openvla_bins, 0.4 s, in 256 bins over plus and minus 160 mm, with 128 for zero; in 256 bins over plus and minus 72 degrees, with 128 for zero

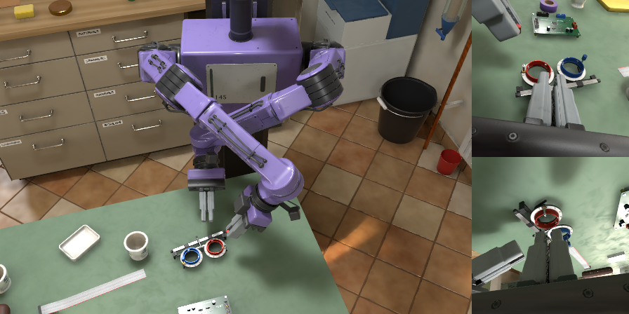R -5 178 1214, -51 62 59, 13 74 -67, 7. L -72 152 1275, 4 96 -29, -100 3 -3, 7. Base. Camera 1129, 0 -66 -75

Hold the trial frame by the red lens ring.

129 129 129 128 128 128 0 128 128 128 128 128 128 23 128 128 128
